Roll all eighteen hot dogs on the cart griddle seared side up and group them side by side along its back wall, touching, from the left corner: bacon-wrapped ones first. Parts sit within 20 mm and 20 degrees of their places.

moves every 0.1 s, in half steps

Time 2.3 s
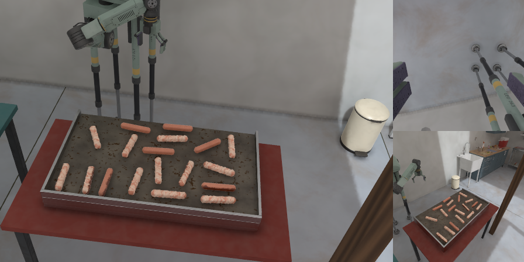C543 R460767679500600500406500534120e382749662

hold
B501501500
B503504502
B506509504
B510513505
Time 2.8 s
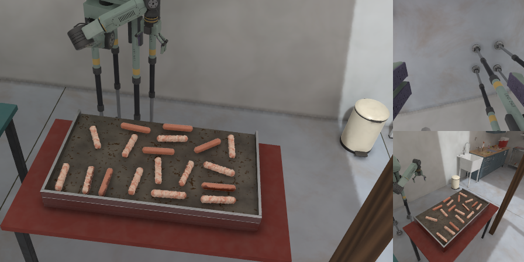C543 R461767678500600500406500534120e384749660

B513518506
B517522508
B519525510
B522529512
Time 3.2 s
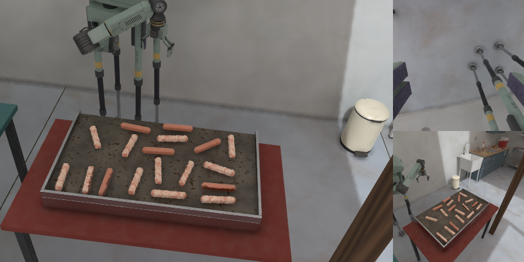C543 R470767670500600500405500532120e393749650

B524533513
B526536514
B528539515
B531542516
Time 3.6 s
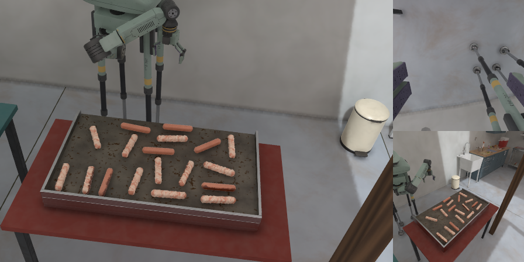C543 R485767658500600500404500528120e409749635

B532543517
B533545518
B533546518
B534546518
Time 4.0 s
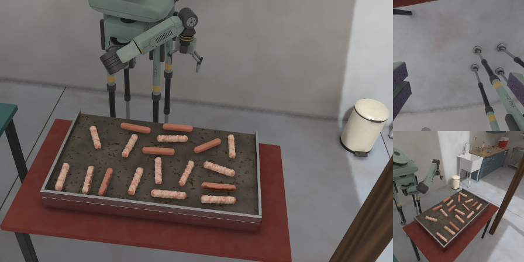C543 R505767643500600500403500523120e429749616

B534546518
B534546518
B534546518
B534546518
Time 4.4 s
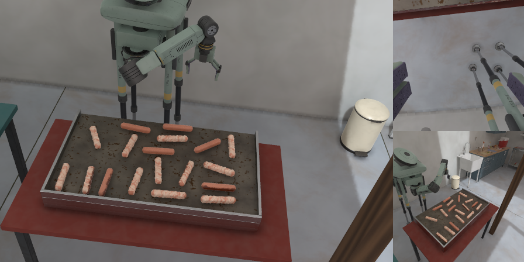C543 R525767628500600500402500518120e452749598

B532544517
B531543516
B529540515
B527537515
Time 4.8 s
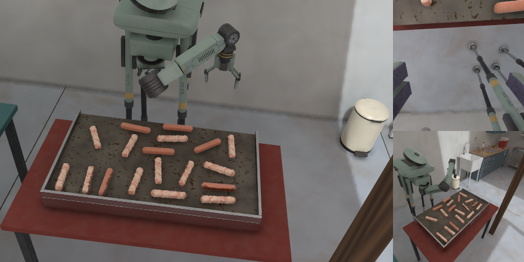C543 R546767616500600500401500513120e473749582

B525534514
B523531512
B520526510
B517522509
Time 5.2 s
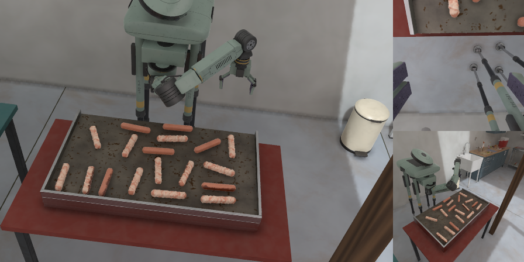C543 R561767607500600500400500510120e490749571

B514519508
B511516506
B508511504
B505506502
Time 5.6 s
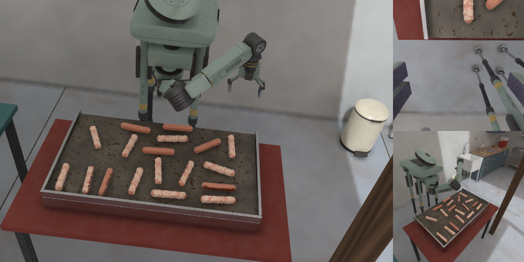C543 R569767603500600500400500508120e499749565

hold
hold
hold
hold
